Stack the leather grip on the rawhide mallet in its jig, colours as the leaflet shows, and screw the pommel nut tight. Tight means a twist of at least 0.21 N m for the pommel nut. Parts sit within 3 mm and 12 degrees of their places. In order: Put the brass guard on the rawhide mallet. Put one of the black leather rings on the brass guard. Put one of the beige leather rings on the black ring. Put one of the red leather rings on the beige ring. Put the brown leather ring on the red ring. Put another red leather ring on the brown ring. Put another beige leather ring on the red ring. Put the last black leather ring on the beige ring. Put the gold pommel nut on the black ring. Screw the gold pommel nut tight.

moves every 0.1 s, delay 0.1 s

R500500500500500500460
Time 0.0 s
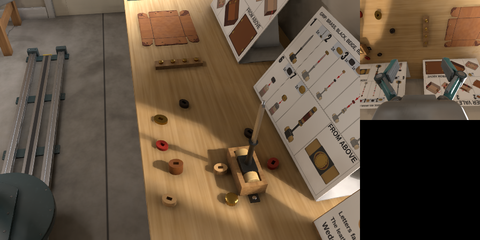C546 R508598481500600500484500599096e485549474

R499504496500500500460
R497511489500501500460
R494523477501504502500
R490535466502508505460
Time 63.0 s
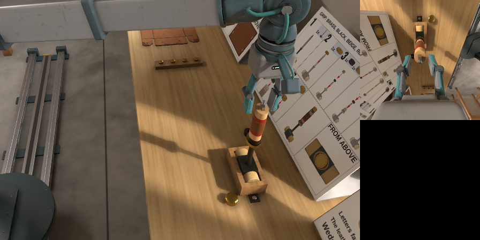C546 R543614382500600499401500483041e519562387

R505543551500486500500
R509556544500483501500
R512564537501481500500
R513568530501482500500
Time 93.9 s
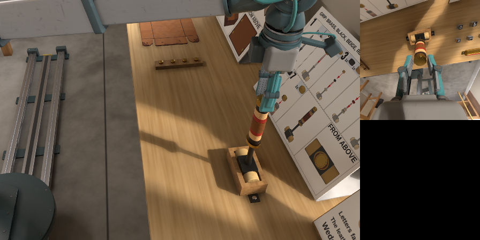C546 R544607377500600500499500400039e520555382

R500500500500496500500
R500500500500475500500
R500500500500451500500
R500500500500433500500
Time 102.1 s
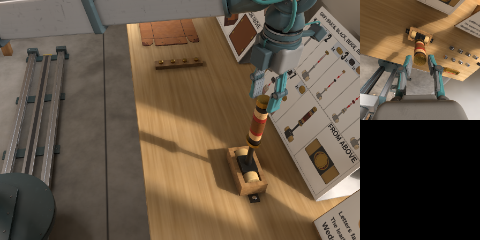C546 R544607377500600500562500421038e520556383

R500500500500425500500
R500500500500425500500
R500500500500426500500
R500500500500426500500
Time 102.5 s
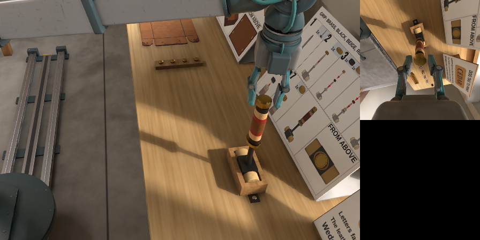C546 R544607377500600500600500498038e520556383

R500500500500426500500
R500500500500425501500
R500500500500426501500
R500500500500426500500
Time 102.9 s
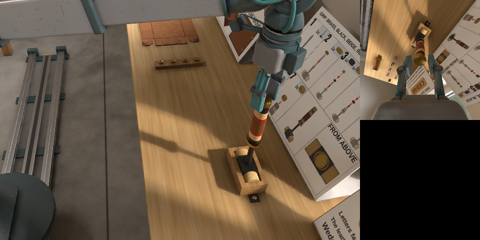C546 R544607377500600500565500576038e520556383

R500500500500426500500
R500500500500425500500
R500500500500425500500
R500500500500430500500
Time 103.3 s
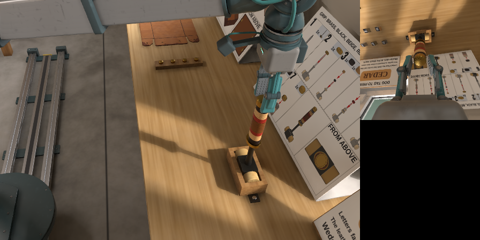C546 R544607377500600500482500598038e520556382

R500500500500451500500
R500500500500474500500
hold
hold
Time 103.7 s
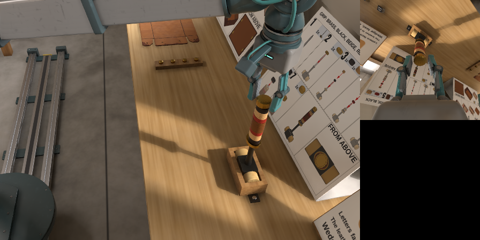C546 R544607377500600500426500567038e520556382

hold
R500500500500500500483
hold
hold
hold
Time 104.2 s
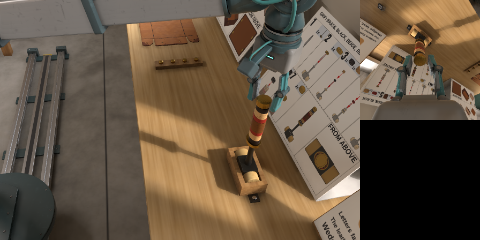C546 R544607377500600500425500566038e520556382

hold
hold
R500500500500504500500
R500500500500521500500
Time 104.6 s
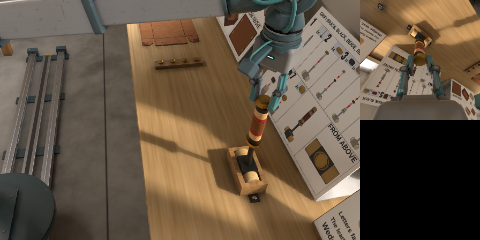C546 R544607377500600500425500566029e520556382

R500500500500542500500
R500500500500557500500
R500500500500562500500
R500500500500563500500
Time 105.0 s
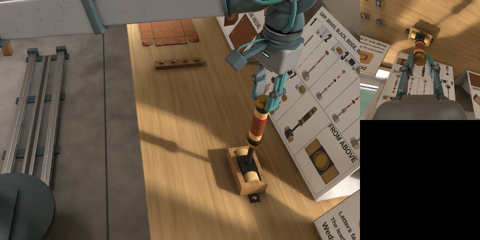C546 R544607377500600500455500590029e520556382

R500500500500563500500
R500500500500564500500
R500500500500564500500
R500500500500564500500
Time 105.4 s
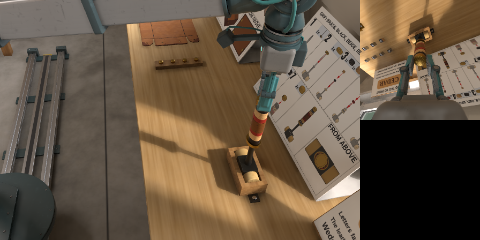C546 R544607377500600500519500598029e520556382

R500500500500561500500
R500500500500549500500
R500500500500535500500
R500500500500525500500
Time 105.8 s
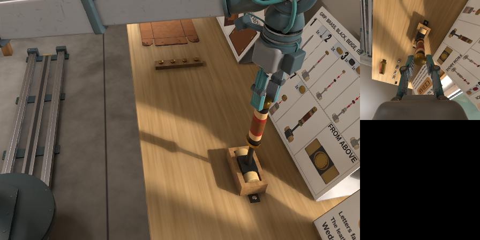C546 R544607377500600500585500553029e520556382

R500500500500521500500
R500500500500520500500
R500500500500519500500
R500500500500519500500
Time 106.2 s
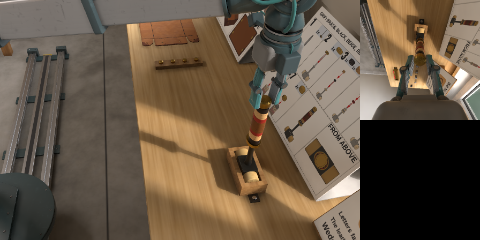C546 R544607377500600500595500531029e520556382

R500500500500519500500
R500500500500516500500
R500500500500512500500
R500500500500508500500
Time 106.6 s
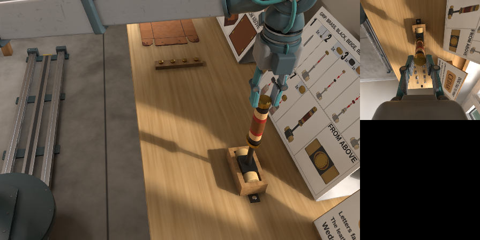C546 R544607377500600500600500507029e520556382

R500500500500507500500
R500500500500507500500
R500500500500507500500
R500500500500507500500
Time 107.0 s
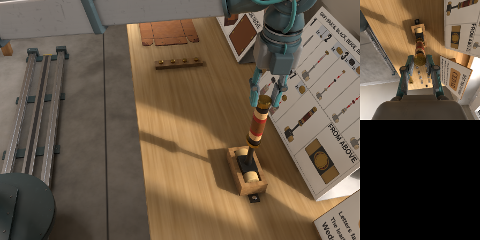C546 R544607377500600500600500499029e520556382

R500500500500508500500
R500500500500508500500
R500500500500507500500
R500500500500507500500
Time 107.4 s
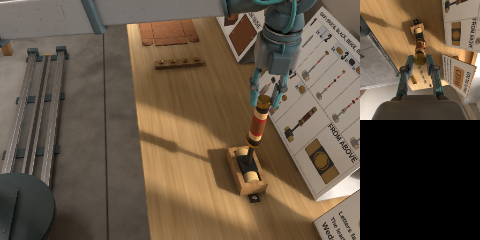C546 R544607377500600500600500490029e520556382

R500500500500508500500
R500500500500511500500
R500500500500515500500
R500500500500518500500
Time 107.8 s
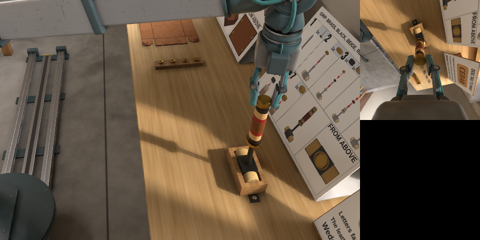C546 R544607377500600500598500481029e520556382

R500500500500520500490
R500500500500520500500
R500500500500519500500
R500500500500516500500
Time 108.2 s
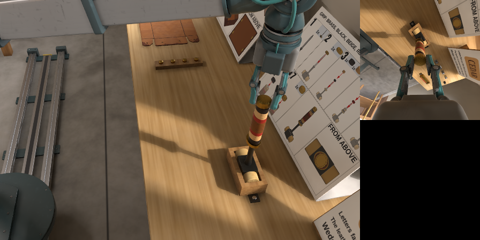C546 R544607377500600500592500460028e520556382

R500500500500512500500
R500500500500499500500
hold
hold
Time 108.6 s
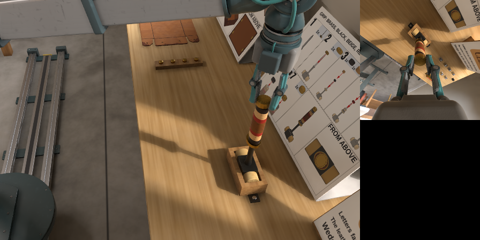C546 R544607377500600500586500448028e520556382

hold
hold
R500500500500499500522
hold
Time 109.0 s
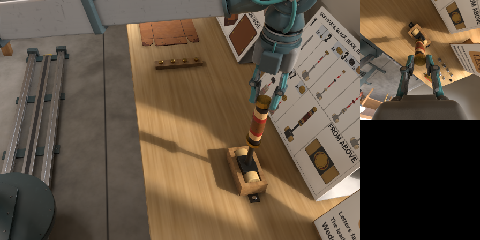C546 R544607377500600500588500452028e520556382

hold
hold
hold
hold
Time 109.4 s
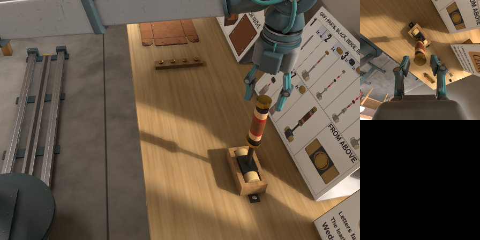C546 R544607377500600500588500453050e520556382

R500499500
R500492500
R500483500
R500470500
R500461500
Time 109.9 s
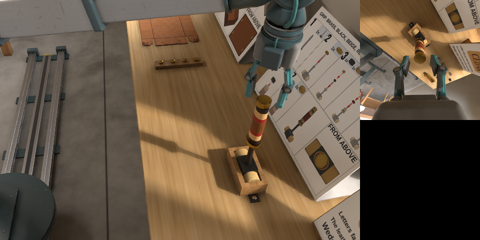C546 R544605377500600500588500453050e520554382

R500455500
R500454500
R500460500
R500469500
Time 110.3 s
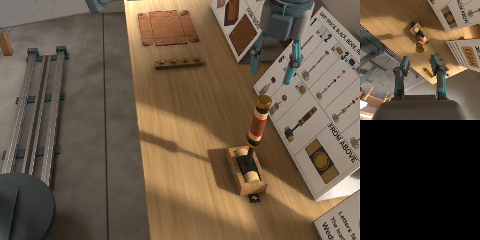C546 R544590377500600500588500453050e521541382

R500482500
hold
hold
R500500500
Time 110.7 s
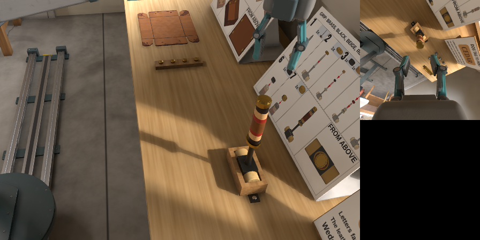C546 R544582377500600500588500453050e521534382

hold
hold
hold
hold
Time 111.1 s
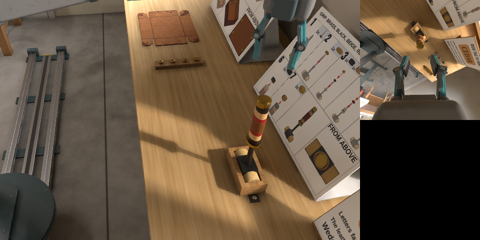C546 R544582377500600500588500453050e521533382

hold
hold
hold
hold
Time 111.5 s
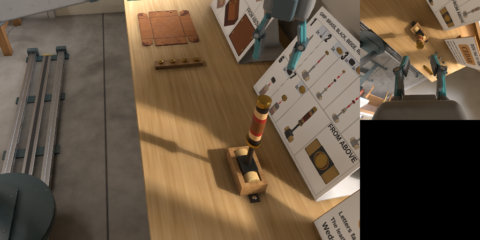C546 R544582377500600500588500453050e521533382

done
